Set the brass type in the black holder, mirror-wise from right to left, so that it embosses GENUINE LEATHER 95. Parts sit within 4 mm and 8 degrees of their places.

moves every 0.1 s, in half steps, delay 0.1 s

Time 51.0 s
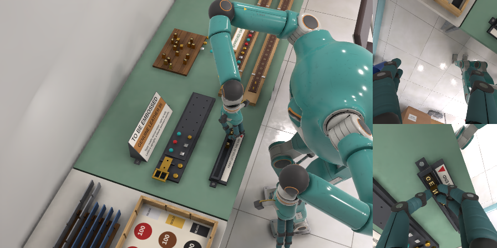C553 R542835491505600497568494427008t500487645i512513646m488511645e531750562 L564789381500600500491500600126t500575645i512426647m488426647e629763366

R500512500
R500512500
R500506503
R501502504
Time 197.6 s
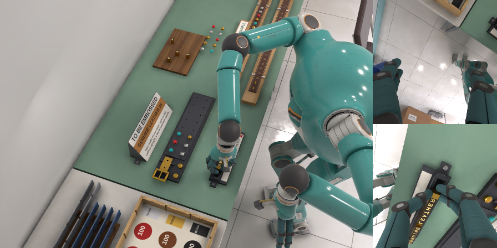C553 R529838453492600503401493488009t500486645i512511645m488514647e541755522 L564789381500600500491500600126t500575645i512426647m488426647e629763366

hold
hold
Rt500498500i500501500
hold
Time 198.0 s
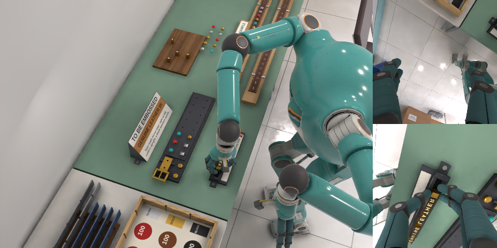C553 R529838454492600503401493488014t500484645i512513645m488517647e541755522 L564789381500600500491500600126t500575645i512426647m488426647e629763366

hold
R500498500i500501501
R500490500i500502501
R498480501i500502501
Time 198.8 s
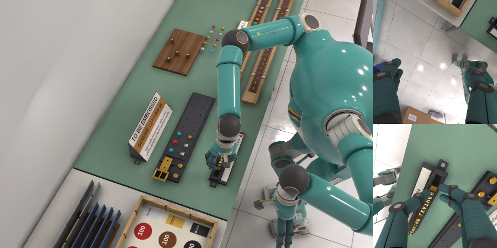C553 R529830456492600502401493486017t500483645i512516646m488517647e540749528 L564789381500600500491500600126t500575645i512426647m488426647e629763366

R472480602500486497500e471468597
R467484617500482497500e473474614
R465488624502482499500e478484620
R467488623502480499500e488488620
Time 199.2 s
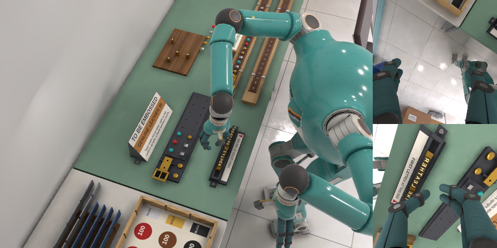C553 R522825479493600501404493475018t500482645i512517646m488517647e534743552 L564789381500600500491500600126t500575645i512426647m488426647e629763366

R467490623502478499500e498490619
R465492624500476497500e507496619
R467494625502476496500e514502616
R467496625503476497500e521506609
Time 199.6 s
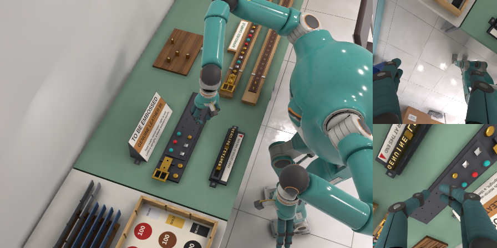C553 R516823503494600500408494460018t500482645i512517646m488517647e535742572 L564789381500600500491500600126t500575645i512426647m488426647e629763366

R467496623502474499500e529510605
R467498623502474499500e533514598
R468498624502474499500e541510592
R467500625500474497500
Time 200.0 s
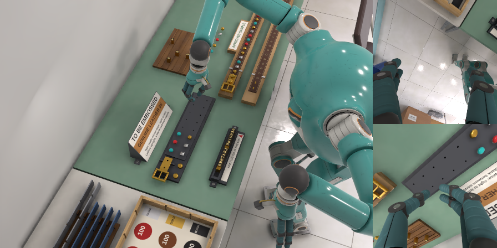C553 R509822530496600499418496444018t500482645i512517646m488517647e541744596 L564789381500600500491500600126t500575645i512426647m488426647e629763366

R465502624500474497500
R465502624502472499500
R468504624502472499500e542516556
R468506624500474500500e541508547
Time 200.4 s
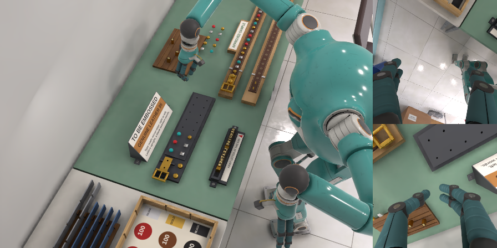C553 R501823561498600498432497426018t500482645i512517646m488517647e553749617 L564789381500600500491500600126t500575645i512426647m488426647e629763366

R470508623500476500500
R470510623499476498500
R468510624499478498500
R467510623500480500500
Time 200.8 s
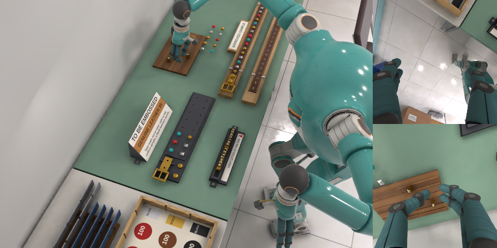C553 R495824584499600496445496417018t500482645i512517646m488517647e559752623 L564789381500600500491500600126t500575645i512426647m488426647e629763366

R467512623502480499500e504516507
R470514617500482500500e496514501
R474516598501486502500e492512497
R480516574501490502500
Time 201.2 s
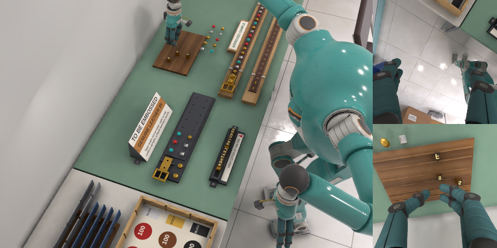C553 R487827611500600495457496410018t500482645i512517646m488517647e560755625 L564789381500600500491500600126t500575645i512426647m488426647e629763366

R487518546500492500500
R493520522
R497514508
R498508501
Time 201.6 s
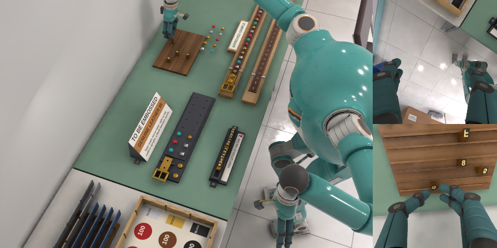C553 R484832623501600495462496407018t500482645i512517646m488517647e557759624 L564789381500600500491500600126t500575645i512426647m488426647e629763366

R500504500
hold
hold
hold
hold
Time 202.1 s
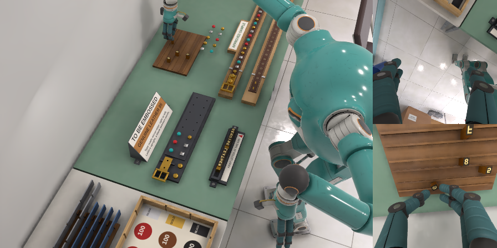C553 R484832623500600495462496407018t500482645i512517646m488517647e557759624 L564789381500600500491500600126t500575645i512426647m488426647e629763366

R499506498
R499512498503498500500
R499518498
R500520500
R498518501
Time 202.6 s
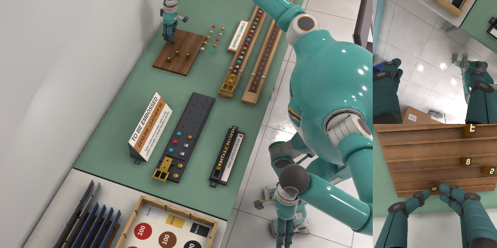C553 R484835623500600497463497407018t500482645i512517646m488517647e557760624 L564789381500600500491500600126t500575645i512426647m488426647e629763366

R500514500
hold
hold
hold
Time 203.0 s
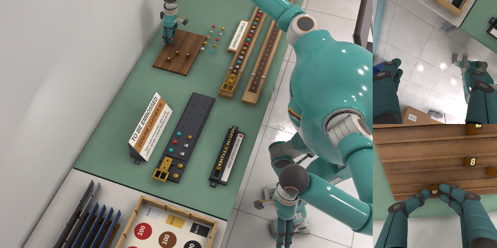C553 R484838623500600497463497407018t500482645i512517646m488517647e556761624 L564789381500600500491500600126t500575645i512426647m488426647e629763366

Rt500505500i500496500m500495499
hold
Ri500496500
Ri500499500
Rt500502498i500498499m500498499
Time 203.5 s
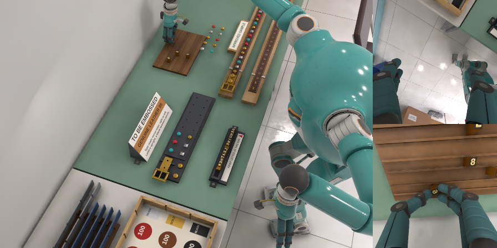C553 R484837623500600497463497407010t500486646i512514647m488513646e556761624 L564789381500600500491500600126t500575645i512426647m488426647e629763366

Rt500503498i500497499m500497499
Rt500503499
R498500501
hold
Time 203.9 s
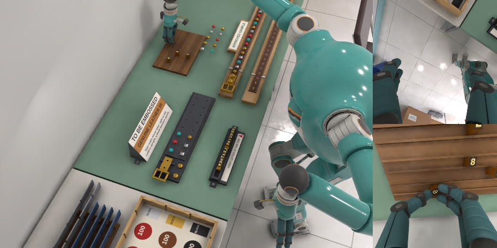C553 R484837623500600497463497407008t500487645i512514646m488510645e556761624 L564789381500600500491500600126t500575645i512426647m488426647e629763366

hold
R501500502
hold
R500496503
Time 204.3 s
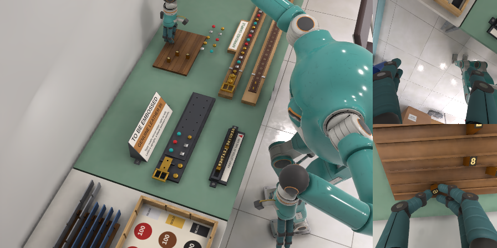C553 R484837623500600497463497407008t500487645i512514646m488510645e556761624 L564789381500600500491500600126t500575645i512426647m488426647e629763366

R498488501
R500472500i500496499
R502456499
R504450483500496500500
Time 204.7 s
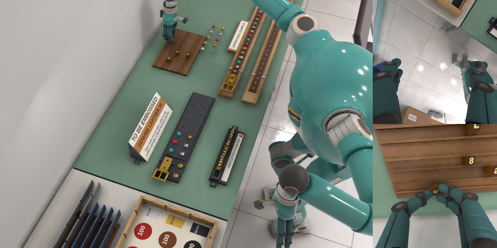C553 R484835623500600497463497407008t500487645i512514646m488510645e557760624 L564789381500600500491500600126t500575645i512426647m488426647e629763366

R511450455499492498500
R519458425500488500500e514472504
R523474399500486500500e510472499
R527486386500484500500
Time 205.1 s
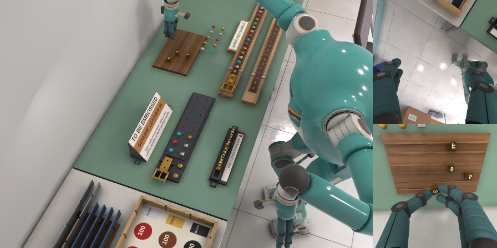C553 R486824614500600497469497405008t500487645i512514647m488510645e559755625 L564789381500600500491500600126t500575645i512426647m488426647e629763366

R527490383500482500500
R527490383499480498500
R527492383499478498500e478484474
R527494380499478498500
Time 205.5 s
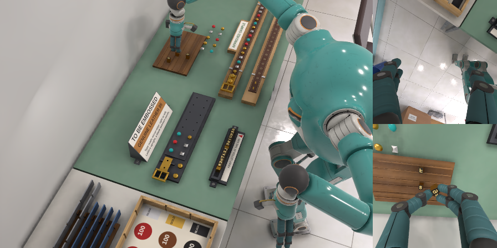C553 R493821585501600497484497401008t500487645i512514647m488510645e557751621 L564789381500600500491500600126t500575645i512426647m488426647e629763366

R527494380500478500500
R527494383500476500500
R527496383499474498500e461488449
R529498381499474498500
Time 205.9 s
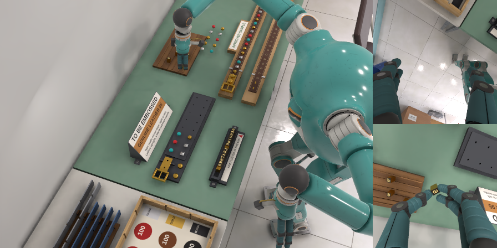C553 R499820559501600498502498400008t500487645i512514647m488510645e549749612 L564789381500600500491500600126t500575645i512426647m488426647e629763366

R529498381500474500500
R529500381500474500500
R529502381499474498500e461492422
R527502383497476500500e464492417
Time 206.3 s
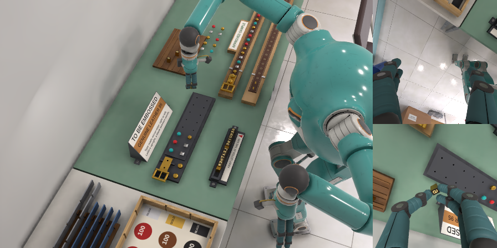C553 R505820536502600498519498402008t500487645i512514647m488510645e542748601 L564789381500600500491500600126t500575645i512426647m488426647e629763366

R527502383497476500500e467498411
R529506381499476498500e471504406
R529508381500476500500e475506399
R529506381498476501500e482508398
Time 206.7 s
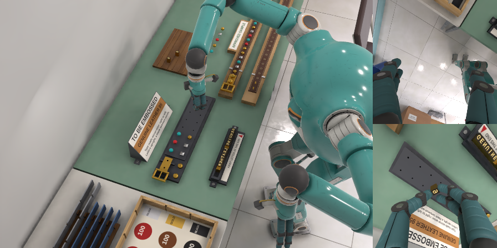C553 R512821507504600498539497408008t500487645i512514647m488510645e533748575 L564789381500600500491500600126t500575645i512426647m488426647e629763366

R530510383497476500500e488516399
R529510384499478498500e497516396
R529510384500480500500e505516391
R530512383498482501500e512522393
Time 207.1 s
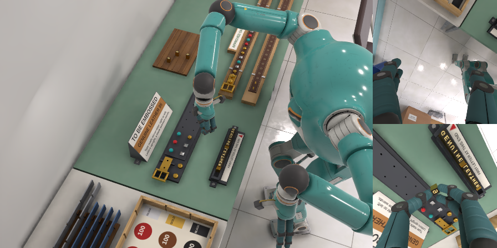C553 R518823481504600499555497416008t500487645i512514647m488510645e532751551 L564789381500600500491500600126t500575645i512426647m488426647e629763366

R530516383498484501500e521528394
R525516395500486500500e528528398
R521516415499488498500e529524415
R515518441497492500500
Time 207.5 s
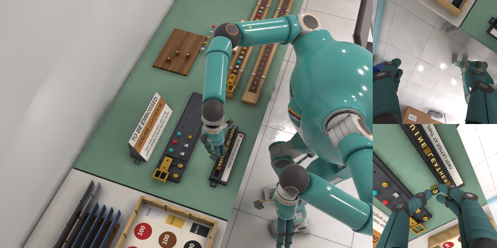C553 R525826457504600499564497423008t500487645i512514647m488510645e538757528 L564789381500600500491500600126t500575645i512426647m488426647e629763366

R509520468498496501500
R504516486
R499512496
hold
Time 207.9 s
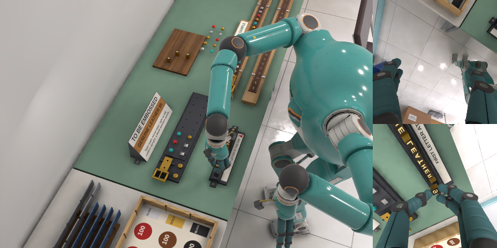C553 R526830451504600499566496425008t500487645i512514647m488510645e539760524 L564789381500600500491500600126t500575645i512426647m488426647e629763366

R500502500
hold
hold
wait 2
R503510500497496500500
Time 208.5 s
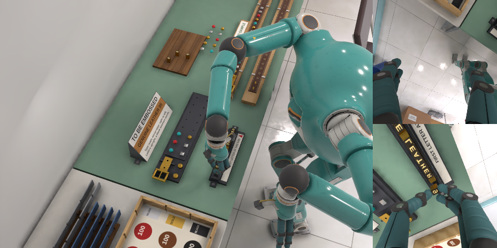C553 R526831451504600499566496425008t500487645i512514647m488510645e539760524 L564789381500600500491500600126t500575645i512426647m488426647e629763366

R504520502494492500500
R503520503
R501514502
R500512500
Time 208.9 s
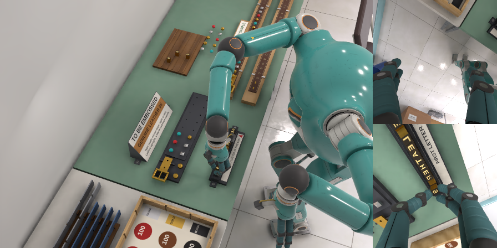C553 R527834451504600496569494428008t500487645i512514647m488510645e538762525 L564789381500600500491500600126t500575645i512426647m488426647e629763366

R499514498
R500514500
R501512502
R500508503
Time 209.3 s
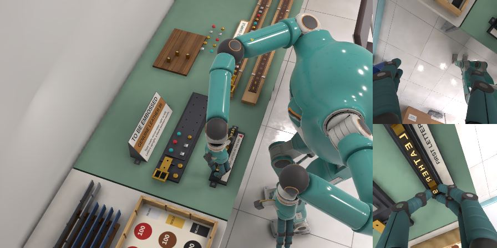C553 R527837451505600496569494428008t500487645i512514647m488510645e538764525 L564789381500600500491500600126t500575645i512426647m488426647e629763366

R500502503
hold
hold
hold
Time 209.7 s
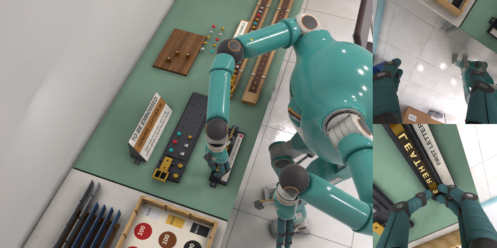C553 R527838451504600496569494428008t500487645i512514647m488510645e538764526 L564789381500600500491500600126t500575645i512426647m488426647e629763366

R501500502t500501500i500498499
Rt500501500i500499500
Rt500498500i500502500m500502500
R502500499t500497500i500503500m500503500
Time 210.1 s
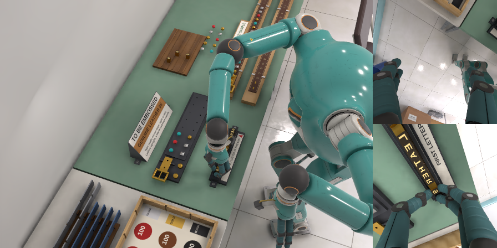C553 R527838451504600496569494428008t500487645i512514647m488510645e538764526 L564789381500600500491500600126t500575645i512426647m488426647e629763366

Rt500497500i500503500m500504500
Ri500502500
Rt500498500m500503501
Rm500503501
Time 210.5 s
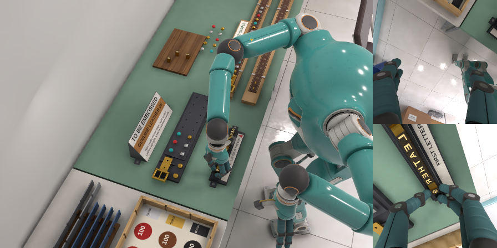C553 R527838451504600496569494428014t500484645i512517647m488513645e538764526 L564789381500600500491500600126t500575645i512426647m488426647e629763366

Rm500503501
hold
R502496499
R503486500
R500474503
R497460508e499472511
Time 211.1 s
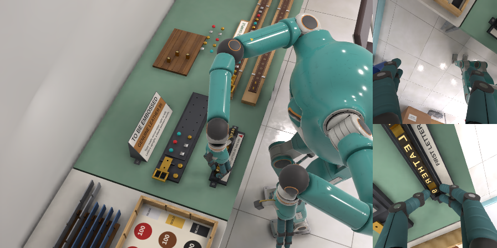C553 R528836451504600496569494428017t500482645i512517647m488516646e538763526 L564789381500600500491500600126t500575645i512426647m488426647e629763366

R490456528e491468529
R479464558e479468558
R470476587e473472585
R462482608e472478605
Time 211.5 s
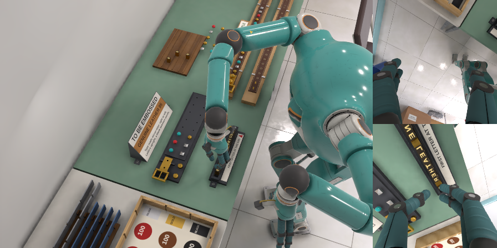C553 R524827460504600496569494428017t500482645i512517647m488516646e534756538 L564789381500600500491500600126t500575645i512426647m488426647e629763366

R458486619e477482611
R458490622e486486611
R460492621503498500500e495492609
R458494622e503492606
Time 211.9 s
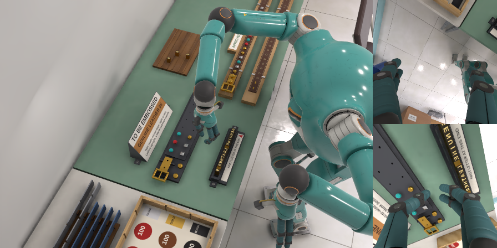C553 R517825483504600496569494428017t500482645i512517647m488516646e531753557 L564789381500600500491500600126t500575645i512426647m488426647e629763366

R458494622e509498604
R458496622e515502599
R458500622e520500589
R458498622e526500587
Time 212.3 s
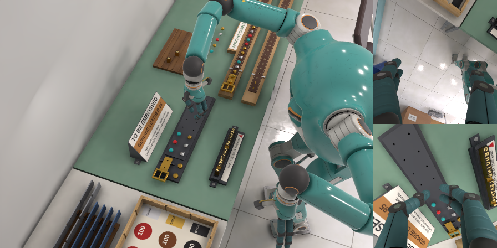C553 R506824513504600497570495428017t500482645i512517647m488516646e534752585 L564789381500600500491500600126t500575645i512426647m488426647e629764366

R460500621503500500500e528506580
R460504624e529508573
R458506622e530508564
R458506622e532504557
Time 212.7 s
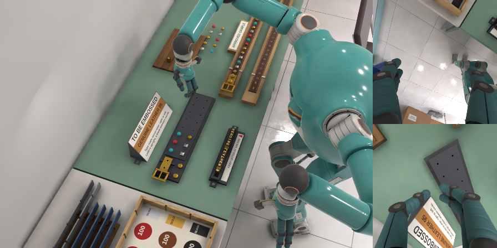C553 R497824540504600497570495428017t500482645i512517647m488516646e540754602 L564789381500600500491500600126t500575645i512426647m488426647e629763366

R460508621
R460508621501500502500
R461510622
R460514621e519510528
